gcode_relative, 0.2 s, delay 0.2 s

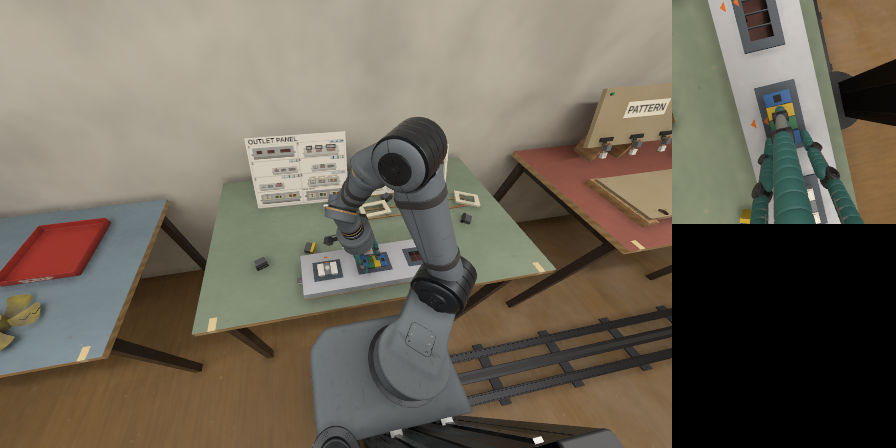R 380 -20 78, 0 -33 -94, -87 -47 16, 52. Base. Camera 15 156 762, 62 -11 -78, -17 -99 0

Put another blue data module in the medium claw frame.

G91 G1 X0.0 Y0.0 Z-0.3 A0.0 B0.0 C0.0 S62.0
